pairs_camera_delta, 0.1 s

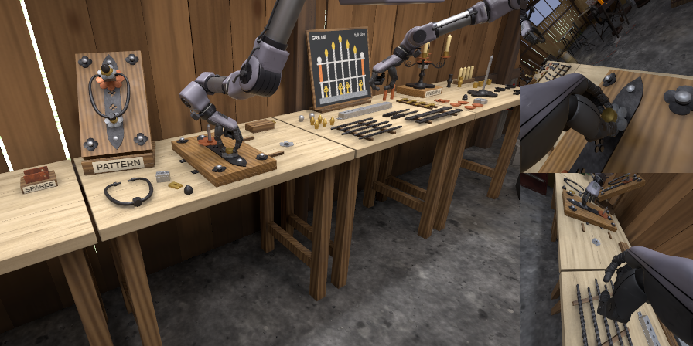R 485 -330 1338, 2 90 43, -99 -3 12, 7, tips 15 31 109, 22 61 110, 5 44 74, -11 40 66, -27 37 60. L -110 -87 1203, 6 90 44, -100 8 -2, 22, tips 15 -28 124, 22 -66 125, 5 -65 125, -12 -42 56, -28 -40 51. Base. Camera 1323, -3 -90 -43

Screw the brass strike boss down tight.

R: position x=+0 y=+1 z=-1 rotation rx=-0.1 ry=+0.0 rz=+0.0 grip=-1 thumb thumb_x=+0 thumb_y=+1 thumb_z=+0 index index_x=+0 index_y=+0 index_z=+0 middle middle_x=+0 middle_y=+0 middle_z=-1 ring ring_x=+0 ring_y=+0 ring_z=-1 little little_x=+0 little_y=+1 little_z=-1 | L: position x=+1 y=+0 z=-2 rotation rx=-0.4 ry=+6.2 rz=+2.8 grip=-15 thumb thumb_x=+3 thumb_y=-20 thumb_z=-6 index index_x=-1 index_y=+10 index_z=-3 middle middle_x=+0 middle_y=+9 middle_z=-4 ring ring_x=+0 ring_y=-2 ring_z=-1 little little_x=+0 little_y=+0 little_z=+0
